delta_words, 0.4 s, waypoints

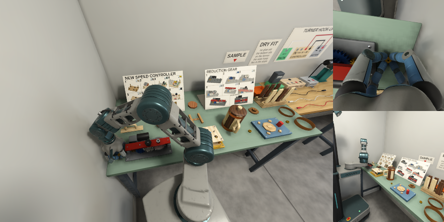R -273 678 317, 0 100 0, -89 0 45, 14, tips 0 -17 157, 16 0 157, 0 17 157, -17 0 157. Base. Camera 695, 0 71 70, 100 0 0

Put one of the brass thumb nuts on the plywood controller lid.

R right 1 up 28 close 14t500508496i489500494m500488494r512500494 B500500500
